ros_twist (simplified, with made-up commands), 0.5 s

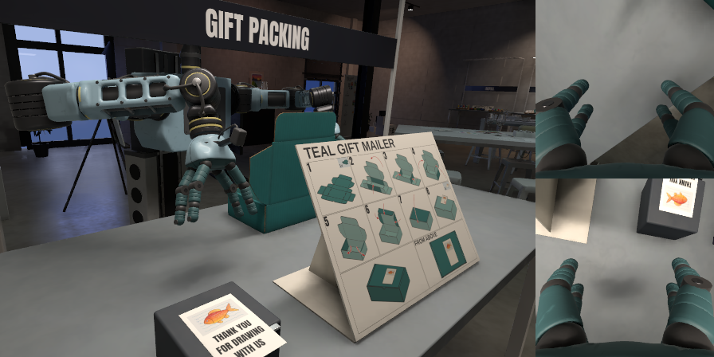R 495 -392 139, 37 -23 -90, -19 -97 17, 112, tips 19 -66 131, 19 66 131, -19 66 131, -19 -66 131. L 456 272 118, 29 -1 -96, -91 -32 -27, 88, tips 19 52 131, 19 -52 131, -19 -52 131, -19 52 131. Base. Camera 847 -815 349, -50 83 -26, 85 52 3

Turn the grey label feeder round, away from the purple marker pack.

right_twist: {linear: {x: 0.001, y: -0.012, z: -0.006}, angular: {x: 0.01, y: 0.00, z: 0.00}}
right_gripper: {position: 0.112}
right_thumb: {thumb_x: 0.000, thumb_y: 0.000, thumb_z: 0.000}
right_index: {index_x: 0.000, index_y: 0.000, index_z: 0.000}
right_middle: {middle_x: 0.000, middle_y: 0.000, middle_z: 0.000}
right_ring: {ring_x: 0.000, ring_y: 0.000, ring_z: 0.000}
left_twist: {linear: {x: 0.001, y: -0.012, z: 0.003}, angular: {x: 0.01, y: 0.00, z: 0.00}}
left_gripper: {position: 0.089}
left_thumb: {thumb_x: 0.000, thumb_y: 0.000, thumb_z: 0.000}
left_index: {index_x: 0.000, index_y: 0.000, index_z: 0.000}
left_middle: {middle_x: 0.000, middle_y: 0.000, middle_z: 0.000}
left_ring: {ring_x: 0.000, ring_y: 0.000, ring_z: 0.000}
cmd_vel: {linear: {x: -0.005, y: -0.212}, angular: {z: 0.147}}
